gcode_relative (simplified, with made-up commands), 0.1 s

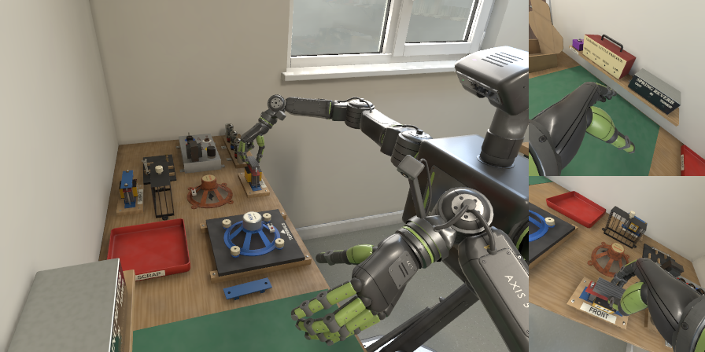R 380 -638 109, 1 22 -98, 100 -1 1, 22, tips 14 29 124, 23 65 125, 6 66 125, -10 43 55, -22 42 51. L 499 171 322, 66 -51 -56, -61 -79 1, 96, tips 15 12 123, 21 -106 124, 4 -106 125, -13 -107 122, -28 -104 102. Base. Camera 671 495 698, -25 -84 -49, -96 28 2

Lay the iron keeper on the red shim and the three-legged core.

T1 G91 G1 X-0.1 Y0.5 Z-5.0 A0.0 B0.0 C0.2 S7.0
